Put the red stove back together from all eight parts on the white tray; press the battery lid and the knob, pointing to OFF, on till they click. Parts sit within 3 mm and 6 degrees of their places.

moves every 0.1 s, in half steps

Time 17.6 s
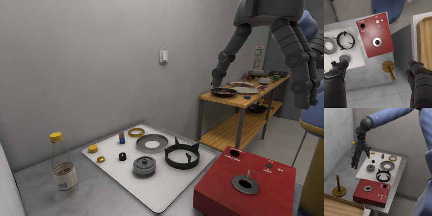C519 R545517334500600499553499415152t500408677i515590678m485590678e557408444

R502466500e496474501
R504454499e496462499
R504448499e500458500
R502452499e500460500
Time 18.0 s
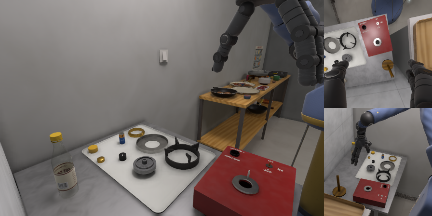C519 R545506334500600499553499415152t500408677i515590678m485590678e557400444

R502458500e496464501
R504460501e494466500
R504458499e496464499
R504458499e496464499
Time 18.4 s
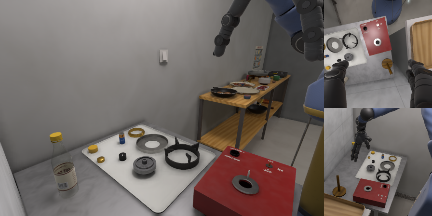C519 R545498335500600499553499415152t500408677i515590678m485590678e557391444

R502456499e496464499
R502460499e496464499
R504474499e492470498
hold
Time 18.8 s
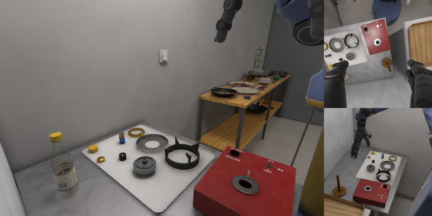C519 R545491335500600499553499415152t500408677i515590678m485590678e557382444

hold
hold
hold
hold
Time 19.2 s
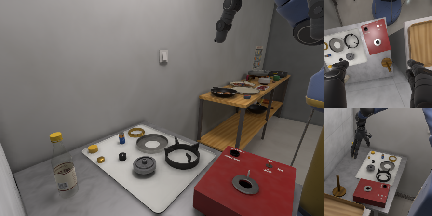C519 R545491335500600499553499415152t500408677i515590678m485590678e556382444

hold
Rt500494497i500506497m500506497
R502496500t500485491i500515492m500515492
Rt500476484i500523486m500523486
Rt500478482i500523484m500523484
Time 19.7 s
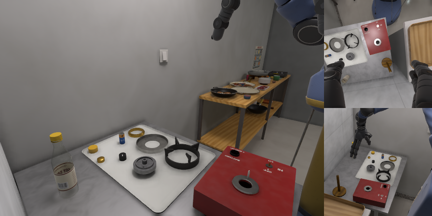C519 R545491335500600499553499415152t500395669i515602672m485602672e557382444

Ri500516488m500516488
Rt500494493
hold
hold
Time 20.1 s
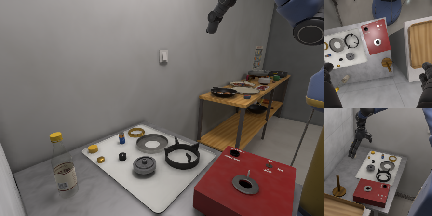C519 R545491335500600499553499415152t500381656i515618661m485618661e557382444

R499506506t500505505i500494503m500494503
R492516516502500500500t500512511i500487509m500487509
R483532535i500487509m500487509
R476546547t500511509i500489508m500489508
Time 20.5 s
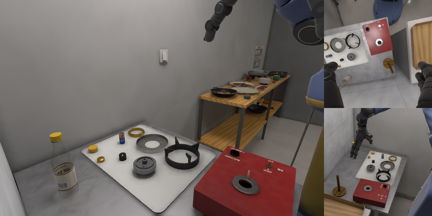C519 R543494337500600500553500415152t500388663i515610665m485610665e554384447

R469556558500502500500t500511508i500493505m500493505e474534547
R465562565500504500500t500505504i500494504m500494504e475536549
R464566567500504500500t500505503i500495503m500495503e474542553
R462566567501504502500
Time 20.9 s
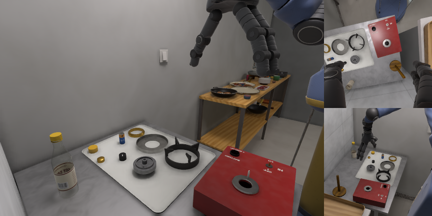C519 R534510353501600500551499414152t500399671i515600673m485600673e549392458

R463564565501506502500t500508504i500493503m500493503
R465566565500506500500t500501501i500498501m500498501e462576562
R462566567500506500500t500505502i500495502m500495502e463582565
R460566568t500497499i500503499m500503499e475564558
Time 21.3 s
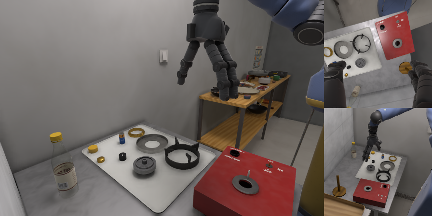C519 R524525368501600500547499412152t500403674i515596675m485596675e542406471

R462564567501504502500t500498499i500502499m500502499e485550552
R465562563501506502500e487552552
R465564565500506502500i500501500m500501500e482576562
R462566567500506502500e482582562
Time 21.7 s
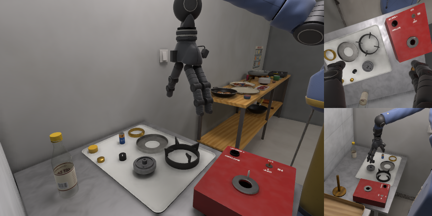C519 R515540383500600500543500410152t500401673i515598674m485598674e539419483

R462568569500506500500e491566553
R463566565500504500500e498550547
R463564563501504502500e497566553
R463562565501506502500e496578555
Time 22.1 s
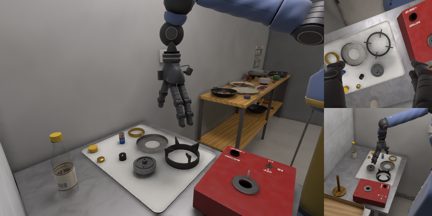C519 R506556398500600500540500408152t500401672i515598674m485598674e538433495

R462564567500506502500e502566550
R462566567500506502500e504554540
R465566565e505568545
R463566565500504502500e506566541
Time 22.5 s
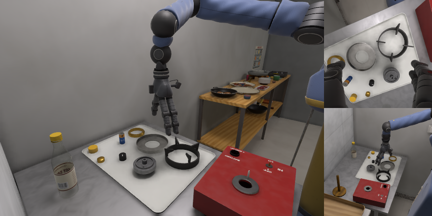C519 R497571413501600500536500407152t500401672i515598674m485598674e539447506

R463568565500506502500e508552535
R466566560e506544526
R473562549501502502500e503552521
R480554538e503562521
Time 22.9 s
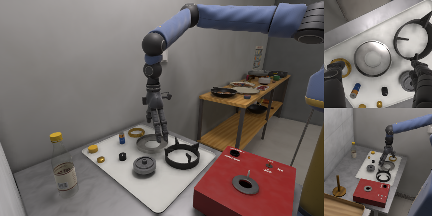C519 R489587426501600500534500406152t500401672i515598674m485598674e540458512

R488538524e502552515
R495524511e500532506
R499512504
R502506499
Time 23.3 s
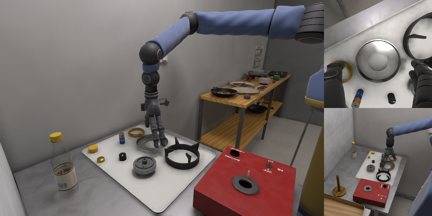C519 R487594430500600500533500406152t500401672i515598674m485598674e540465514

hold
R502498499
hold
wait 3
R504492499
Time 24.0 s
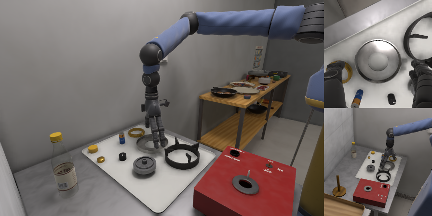C519 R487595430500600500533500406152t500401672i515598674m485598674e540466514

hold
R502494499
R502496499
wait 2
R500502500
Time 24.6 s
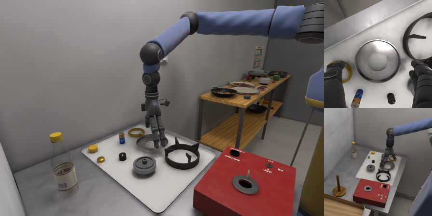C519 R487594430500600500533500406152t500401672i515598674m485598674e540465514

R498512500
R496522499
R499530498
R500528500
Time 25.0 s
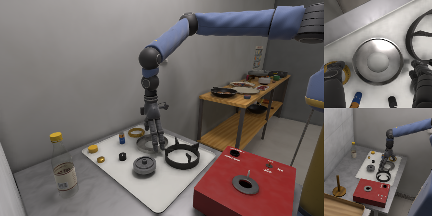C519 R486600430500600500533500406152t500401672i515598674m485598674e539467512

R502520500
R502512499
R502508499
R502504500
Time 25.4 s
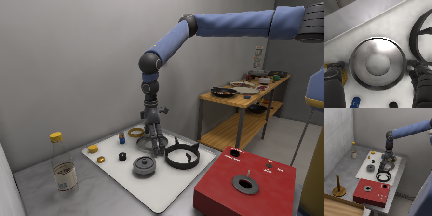C519 R486604430500600500533500406152t500401673i515598674m485598674e538469511

R502502500
hold
hold
Rt500506503i500494503m500494503
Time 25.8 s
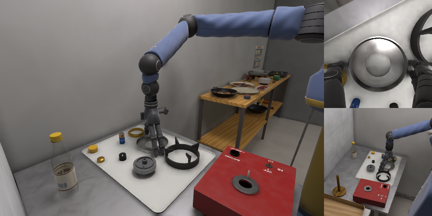C519 R486605430500600500533500406152t500401673i515598674m485598674e538469511

hold
Rt500505503i500494503m500494503
Ri500495502m500495502
Rt500501501i500496501m500496501
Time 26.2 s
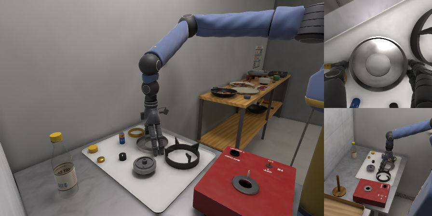C519 R486604430500600500533500406152t500406676i515592677m485592677e538469511

Rt500503501i500496501m500496501
Rt500504501i500494501m500494501
Rt500504500i500494500m500494500
R502498500500500500500t500505500m500494500
Rt500503500i500495500m500499500
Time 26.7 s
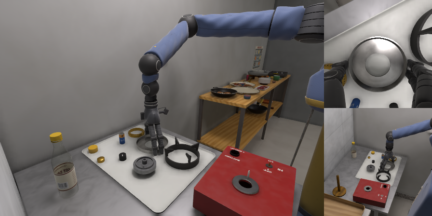C519 R486605430500600500533500406152t500411676i515585677m485586677e538470512

Rt500501501i500499501m500499501
hold
Rm500498501
hold
hold
Rt500504502i500497501m500496501
Rt500514504i500490503m500489503
Rt500526507i500481505m500480505
Rt500533507i500475505m500474506
Ri500474505m500474505
Rt500532506
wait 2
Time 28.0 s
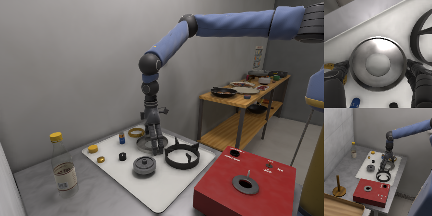C519 R486604430500600500533500406148t500413678i515583679m485584678e538469512

R502490499
R502478499
R504462499
R507446496
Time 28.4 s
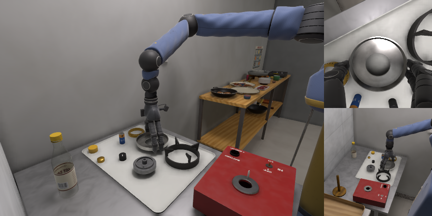C519 R486599430500600500533500406148t500413678i515583679m485584678e539468513

R512428486
R521420474
R536422457
R547430444
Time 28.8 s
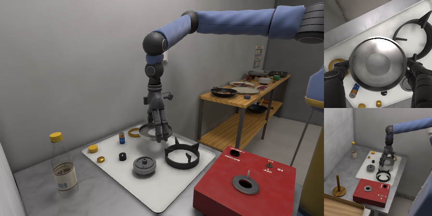C519 R491585424499600500533500406148t500413678i515583679m485584678e541464514

R556444432e485476469
R560460426e481478462
R562472425e477486453
R565482422e475490450
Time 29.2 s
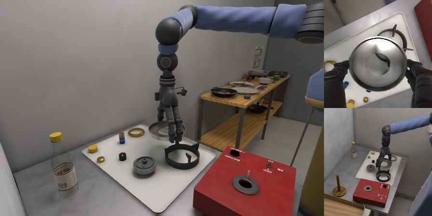C519 R503576409499600500533500406148t500413678i515583679m485584678e537459506

R568488420e474492446
R567490422e475492444
R567490422e475490436
R567490422
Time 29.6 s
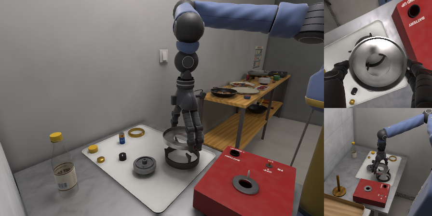C519 R520574389499600500533500406148t500413678i515583679m485584678e531456492

R565490422e477490428
R565490422e481466421
R567490422e484464417
R567488422e484480417
